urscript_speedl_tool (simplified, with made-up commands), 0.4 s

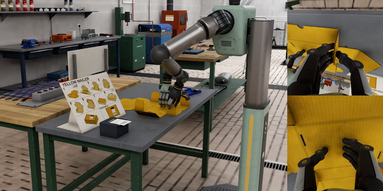R 156 639 2310, -3 100 -6, -48 -7 -87, 38, tips 0 -28 144, 23 28 147, 0 28 147, -23 28 146. L 169 600 2123, -27 89 37, -54 18 -82, 0, tips 0 9 145, 23 -7 146, 0 -7 146, -23 -6 147. Base. Camera 661, 0 24 97, 100 0 0

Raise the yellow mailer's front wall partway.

right: speedl(in_tool([0.002, -0.001, 0.002, 0.00, 0.00, 0.00]), a=5)
right: rq_move(170)
right: set_thumb([0.000, -0.003, 0.000])
right: set_index([0.000, 0.000, 0.000])
right: set_middle([0.000, 0.000, 0.000])
right: set_ring([0.000, 0.000, 0.000])
left: speedl(in_tool([-0.048, -0.005, 0.012, -0.07, 0.65, -0.13]), a=5)
left: rq_move(255)
left: set_thumb([0.000, -0.002, -0.003])
left: set_index([0.000, 0.005, -0.002])
left: set_middle([0.000, 0.005, -0.002])
left: set_ring([0.000, 0.004, -0.003])
set_base([0.000, 0.000, 0.000])
